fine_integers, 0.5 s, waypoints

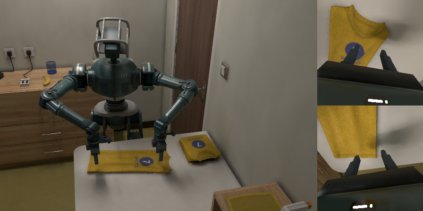R 473 -109 882, -7 1 -100, 99 13 -7, 60. L 471 249 879, -3 0 -100, 99 14 -3, 60. Base. Camera 1902 52 2077, -85 11 -51, 11 99 3
47256,-10900,88170,-20329,-23115,548,6024,47060,24944,87869,-20477,-23541,293,6027,0,0,0

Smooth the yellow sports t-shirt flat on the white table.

47746,-6971,87584,-16470,-25638,361,6324,43353,21411,87269,-16956,-26826,217,6027,-10,7,2
